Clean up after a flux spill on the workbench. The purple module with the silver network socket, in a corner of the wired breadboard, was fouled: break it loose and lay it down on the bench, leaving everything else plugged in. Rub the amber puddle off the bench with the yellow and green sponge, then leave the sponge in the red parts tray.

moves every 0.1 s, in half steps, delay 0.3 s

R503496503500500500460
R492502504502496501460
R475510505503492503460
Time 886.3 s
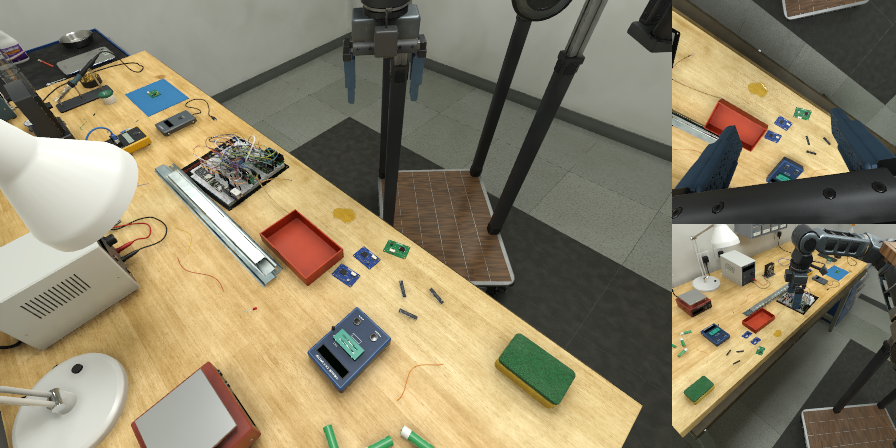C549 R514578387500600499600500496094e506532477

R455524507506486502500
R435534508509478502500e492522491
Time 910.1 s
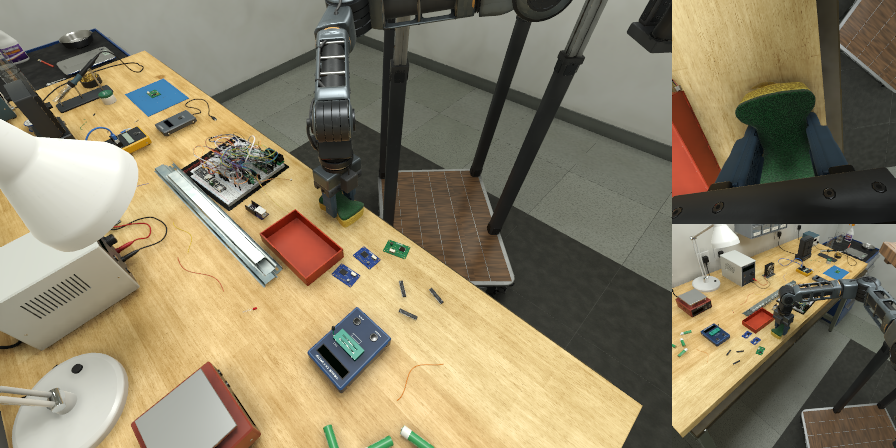C549 R493647386500600500574500567045e503572476

R499504486
R481502505
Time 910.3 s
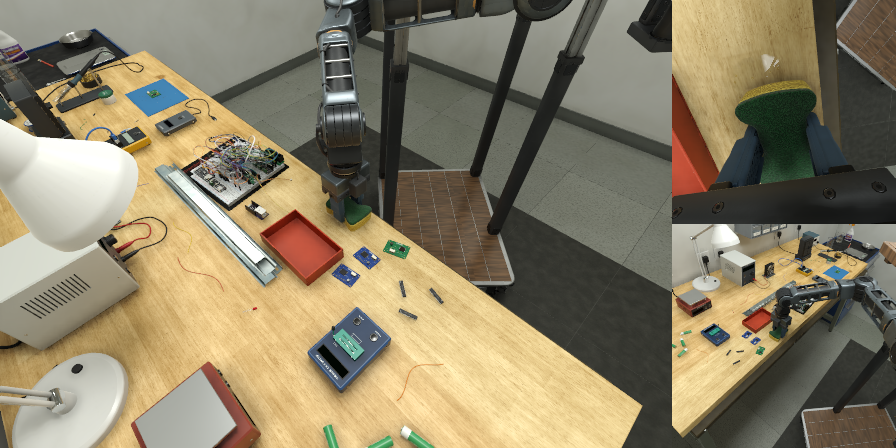C549 R498647381500600500574500567045e502572470

R467502524
R460502542
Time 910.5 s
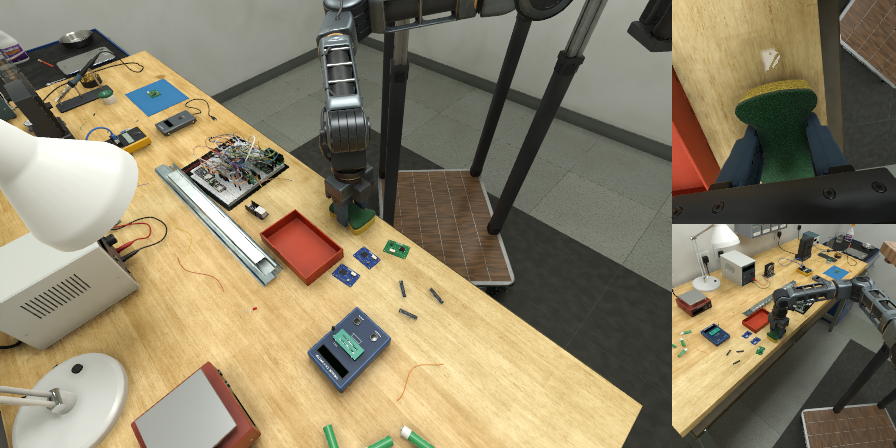C549 R498647379500600501574499568045e502572468

R466502547
R483502538
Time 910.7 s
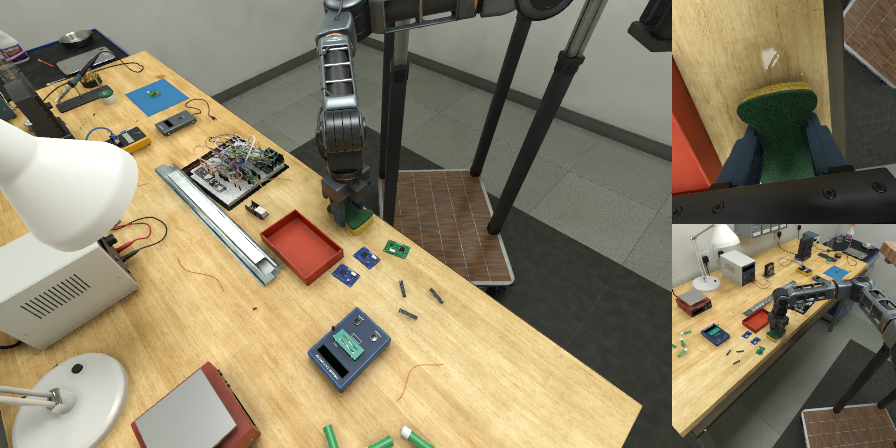C549 R495647381501600500574499568045e502573470

R505502519e501494517
R524504499
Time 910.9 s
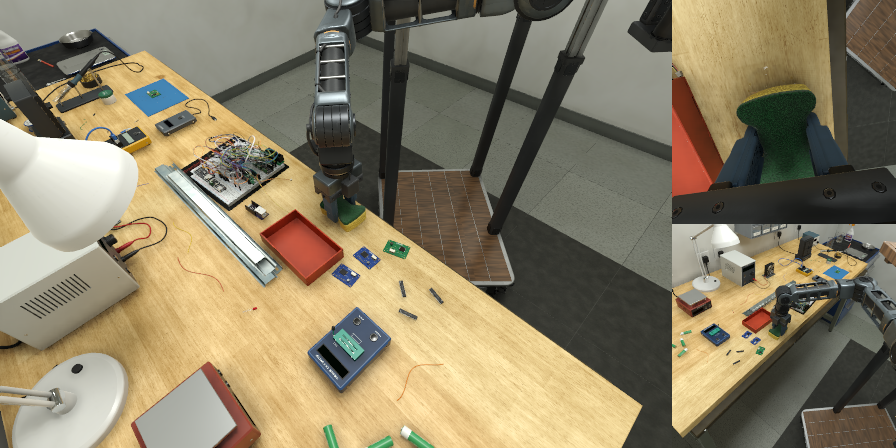C549 R492647385501600500574499568045e502573472

R538504480
R545502465
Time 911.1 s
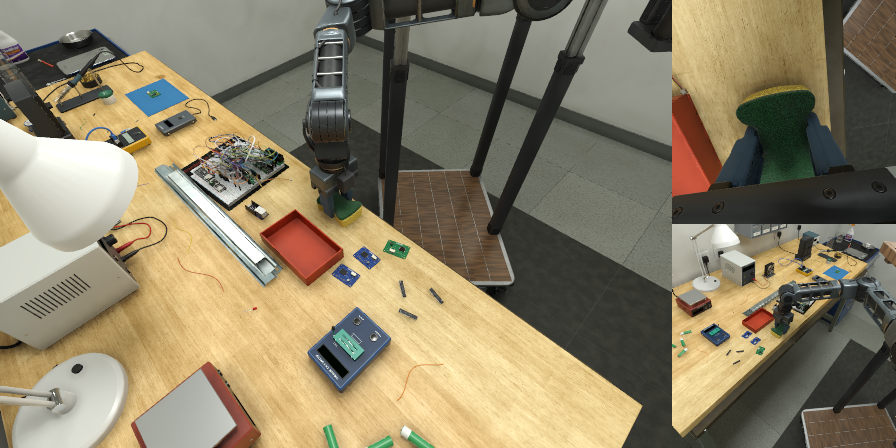C549 R491647387500600500574500568045e503572476

R536502460
R521502466
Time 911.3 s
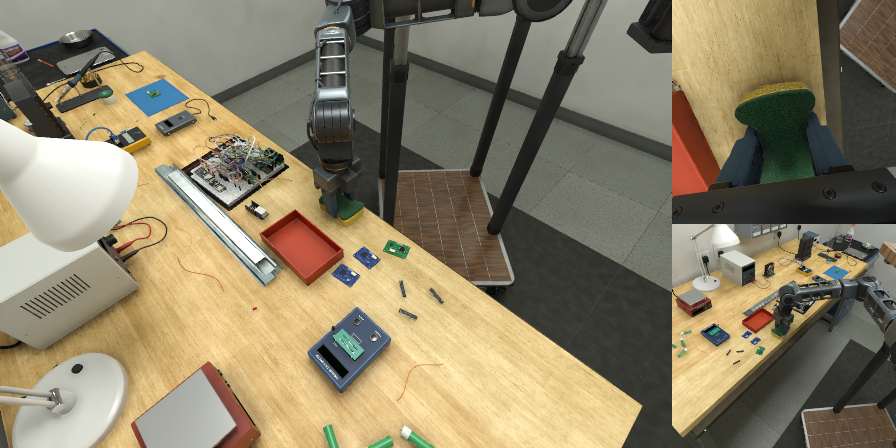C549 R493647386500600500574500567045e503572475

R500502484
R481502505
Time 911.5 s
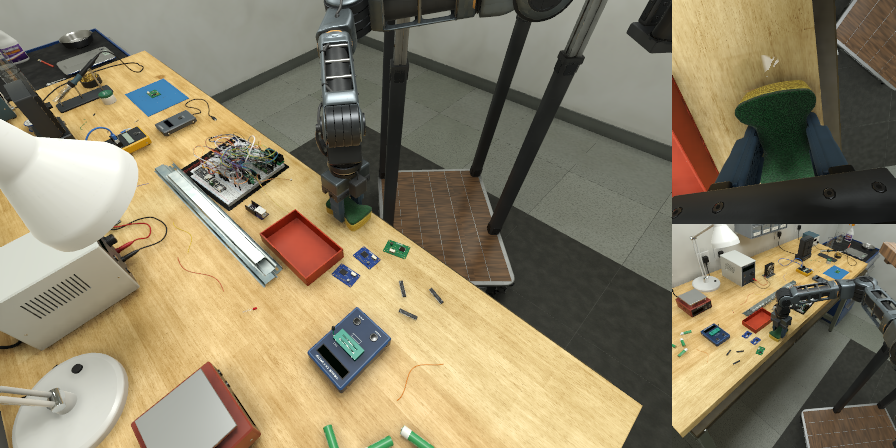C549 R497647382500600500574500567045e502572472

R465502526
R460502542e505496538
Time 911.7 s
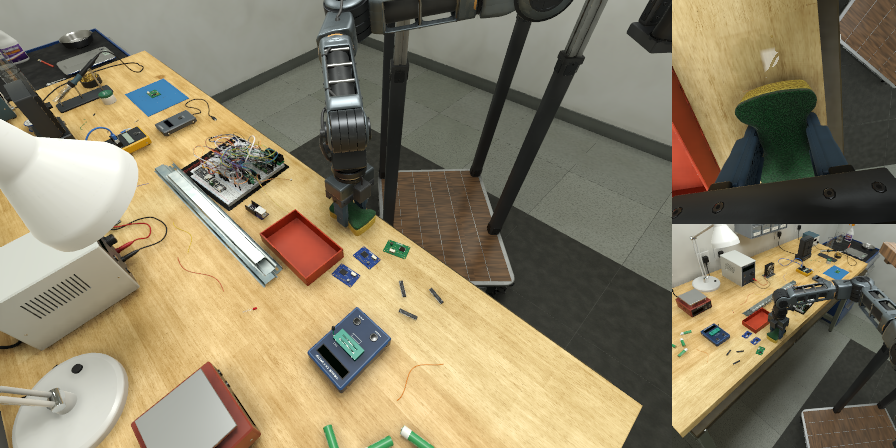C549 R498647379500600501574499568045e502573468

R467502548e505494541
R482502540e504496532
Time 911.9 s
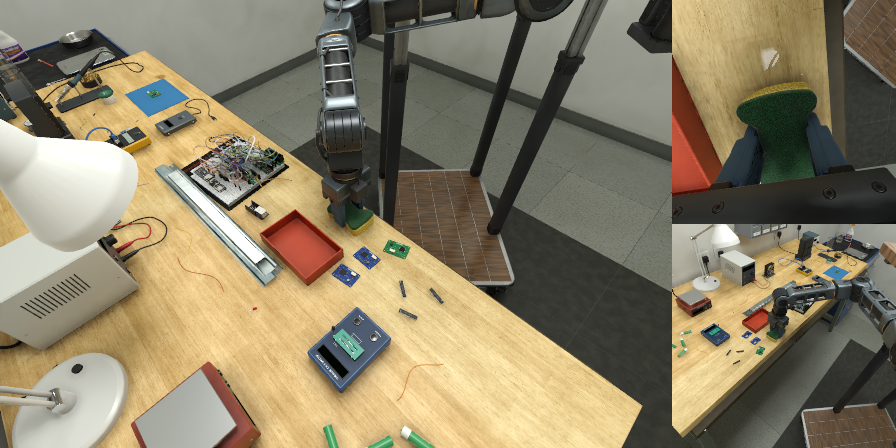C549 R496647380501600500573499568045e502573468

R505502519
R524502499
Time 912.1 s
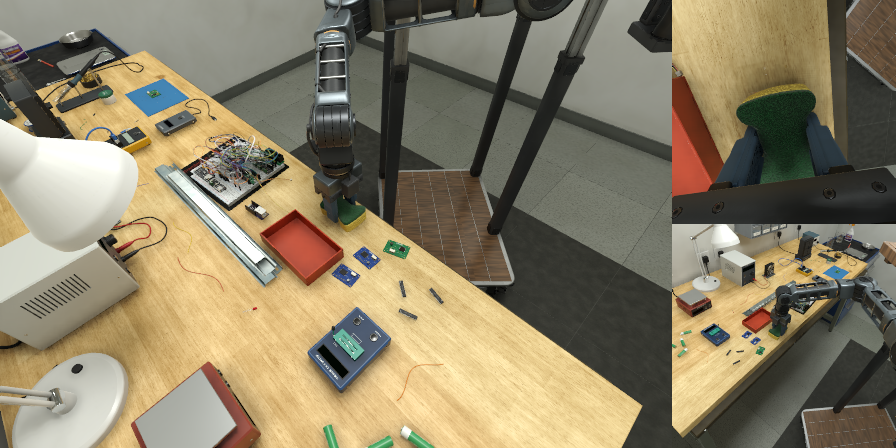C549 R492647385501600500574500568045e502573472

R539502478
R545502462
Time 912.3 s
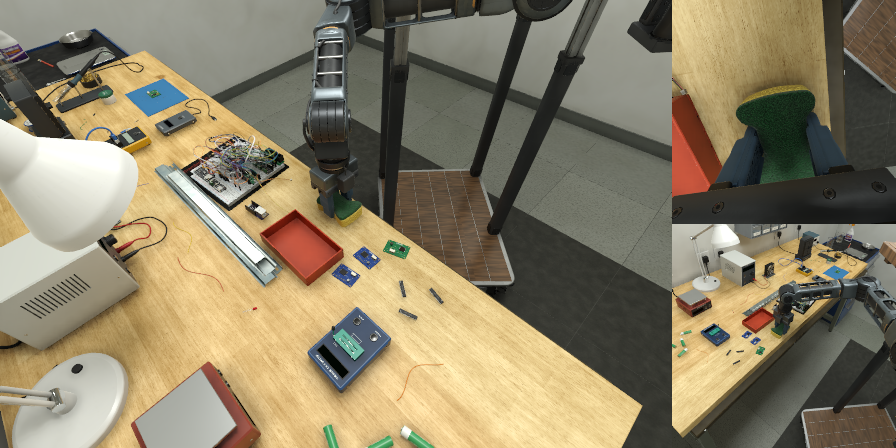C549 R490647387500600500574500568045e503572475

R535502459
R520502467
